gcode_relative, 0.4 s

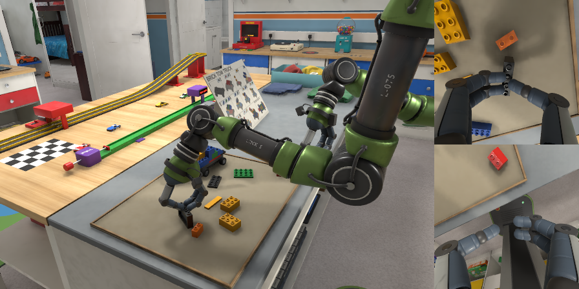R 302 2 118, 0 0 -100, -14 -99 0, 21, tips 0 -19 130, 12 18 131, -12 18 131. L 478 363 45, 0 0 -100, 33 94 0, 3, tips 0 11 130, 12 -9 131, -12 -9 131. Base. Camera -46 802 533, 62 -67 -41, -74 -67 -3

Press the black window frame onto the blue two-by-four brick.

T1 G91 G1 X0.0 Y0.0 Z0.0 A0.0 B0.0 C0.0 S20.9
T2 G91 G1 X2.1 Y-3.9 Z9.5 A0.4 B-0.5 C1.5 S0.0
T2 M100 (thumb) 0.0 -1.9 -0.7
T2 M100 (index) 0.0 1.1 -1.2
T2 M100 (middle) 0.0 2.0 -1.3
